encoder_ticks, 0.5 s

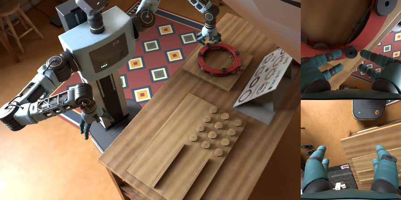R joints 88 72 -69 133 103 -104 -28, 355 -240 214, 0 0 -100, 0 100 0, 112, tips 19 -66 131, 19 66 131, -19 66 131, -19 -66 131. L joints 52 127 -86 110 104 -56 27, 212 586 57, 1 0 -100, -69 -73 -1, 34, tips 19 25 109, 19 -25 109, -19 -25 109, -19 25 109. Torso joints 639. Base. Camera 1030 -386 1248, -49 31 -81, 62 78 -7
3055,2864,1262,3558,3214,862,1734,112,19,-66,131,19,66,131,-19,66,131,-19,-66,131,2637,3488,1074,3303,3227,1407,2357,34,19,25,109,19,-25,109,-19,-25,109,-19,25,109,639,0,0,2048

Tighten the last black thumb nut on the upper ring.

3055,2864,1262,3558,3216,861,1734,112,19,-66,131,19,66,131,-19,66,131,-19,-66,131,2539,3516,1123,3370,3243,1462,3308,33,19,25,109,19,-25,109,-19,-25,110,-19,25,109,639,0,0,2048
